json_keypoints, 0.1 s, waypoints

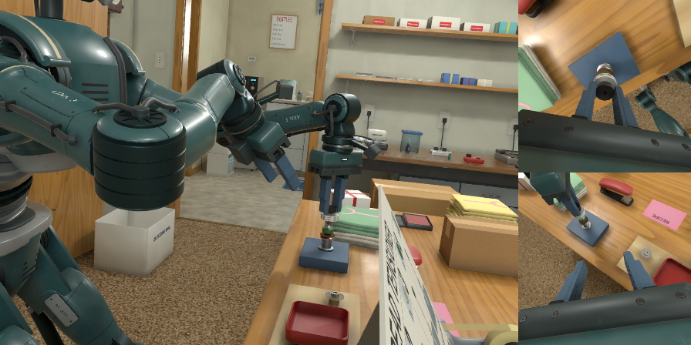R 453 -42 209, 53 39 -75, 59 -80 0, 56. L 573 124 122, 0 0 -100, -83 -56 0, 25. Base. Camera 409 -873 380, 1 98 -19, 100 1 9
{"right": {"points": [389.3, -89.0, 298.4, 430.6, -10.9, 208.6, 475.9, -72.3, 208.6]}, "left": {"points": [572.7, 124.1, 242.4, 553.8, 111.7, 122.4, 591.5, 136.9, 122.4]}, "base": [0.0, 0.0, 0.000]}

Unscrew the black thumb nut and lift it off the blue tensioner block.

{"right": {"points": [390.2, -89.2, 297.9, 431.5, -11.1, 208.2, 476.9, -72.4, 208.1]}, "left": {"points": [572.7, 123.7, 242.4, 550.7, 108.9, 122.3, 594.7, 139.0, 122.4]}, "base": [0.1, -0.1, 0.000]}
